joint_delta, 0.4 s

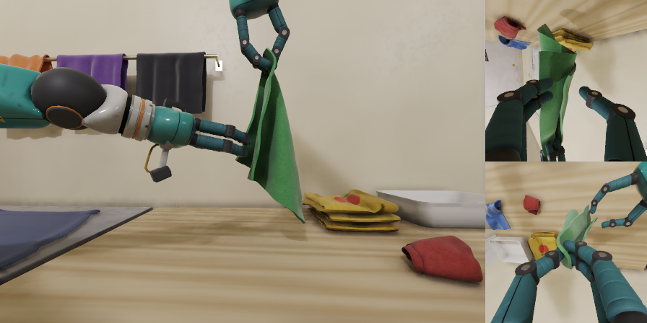R joints 156 20 -96 32 110 -112 -50, 580 0 1145, 16 -23 -96, 0 97 -24, 0, tips 0 -8 146, 12 4 147, -12 5 147. L joints 78 78 -48 128 -147 23 143, 563 65 983, 64 -74 -21, 76 65 1, 40, tips 0 29 146, 12 -28 147, -12 -28 147. Torso joints 362. Base. Head 6 0. Camera 182 9 956, 100 10 0, 10 -100 0

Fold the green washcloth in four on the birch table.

R501499500497500499499500t500518491i500487493m500486493 L499454513471526520451499t500500500i500500500m500500500 B500500500
